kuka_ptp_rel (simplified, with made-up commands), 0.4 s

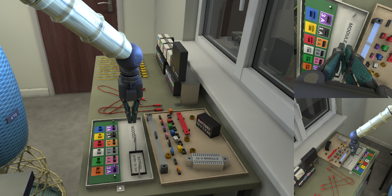R joints 145 2 39 109 -30 -47 -53, 621 88 115, 0 1 -100, 95 31 0, 4. Torso joints 488. Base. Camera 804 -604 620, -15 84 -51, 98 18 0

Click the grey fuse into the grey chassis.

PTP_REL {A1 2.71, A2 3.93, A3 -4.50, A4 9.84, A5 -3.20, A6 6.17, A7 0.04}
GRIP(0.0)
